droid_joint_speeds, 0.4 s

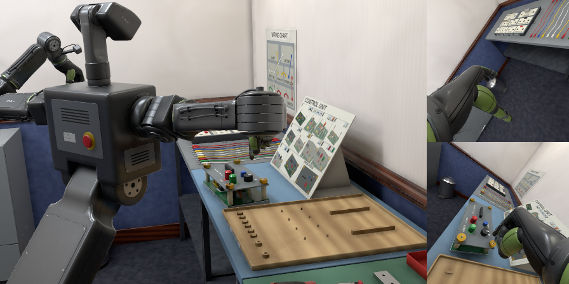R joints 51 105 -62 134 121 -23 -30, 351 -267 167, 19 29 -94, 72 61 34, 0, tips 21 44 80, 18 47 124, 6 44 75, -10 40 67, -23 38 59. L joints 108 104 -64 117 86 -99 29, 298 500 322, 0 0 -100, -94 -35 0, 96, tips 15 12 123, 21 -106 124, 4 -106 125, -13 -107 122, -28 -104 102. Torso joints 358. Base. Camera -821 -1066 579, 75 61 -25, 62 -78 -5

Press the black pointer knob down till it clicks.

[0.12, 0.10, -0.09, 0.00, 0.22, -0.06, -0.21, 1.00, 0.000, 0.000, 0.000, 0.000, 0.000, 0.000, 0.000, 0.000, 0.000, 0.000, 0.000, 0.000, 0.000, 0.000, 0.000, 0.00, 0.00, 0.00, 0.00, 0.00, 0.00, 0.00, 0.00, 0.000, 0.000, 0.000, 0.000, 0.000, 0.000, 0.000, 0.000, 0.000, 0.000, 0.000, 0.000, 0.000, 0.000, 0.000, 0.000, 0.000, 0.000, 0.000]
